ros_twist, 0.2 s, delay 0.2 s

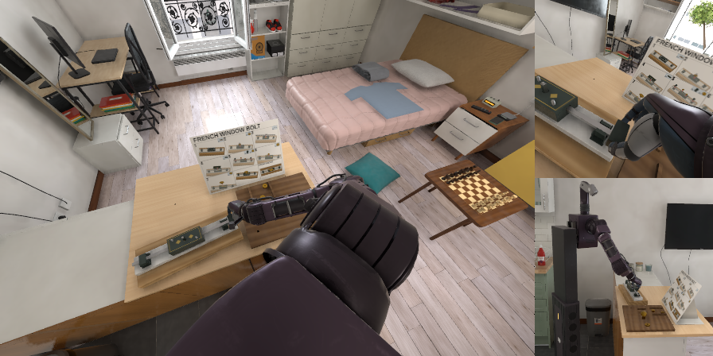R 388 -165 141, 12 36 -93, 95 -33 0, 21, tips 12 16 105, 12 61 105, 5 38 53, -9 36 47, -18 35 43. Base. Head -48 55. Camera 98 -57 810, 39 -42 -82, -74 -67 0

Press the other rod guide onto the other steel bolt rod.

twist: {linear: {x: 0.012, y: 0.007, z: -0.028}, angular: {x: 0.00, y: 0.03, z: -0.04}}
gripper: {position: 0.005}
thumb: {thumb_x: 0.000, thumb_y: 0.000, thumb_z: 0.000}
index: {index_x: 0.000, index_y: 0.000, index_z: 0.000}
middle: {middle_x: 0.000, middle_y: 0.000, middle_z: 0.000}
ring: {ring_x: 0.000, ring_y: 0.000, ring_z: 0.000}
little: {little_x: 0.000, little_y: 0.000, little_z: 0.000}
cmd_vel: {linear: {x: 0.000, y: 0.000}, angular: {z: 0.00}}
head: {pan: 0.00, tilt: 0.00}
